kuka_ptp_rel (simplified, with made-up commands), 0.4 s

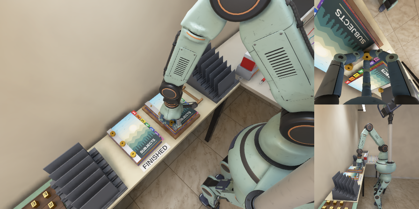R joints -22 31 129 -6 15 -83, 343 141 75, 1 0 -100, -36 93 0, 18, tips 0 -17 146, 15 8 146, -15 8 146. Torso joints 316. Base. Camera 59 434 803, 45 -35 -82, -68 -73 -6

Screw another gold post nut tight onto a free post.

PTP_REL {A1 0.15, A2 0.01, A3 0.03, A4 -0.17, A5 -0.12, A6 47.97}
GRIP(3.1)
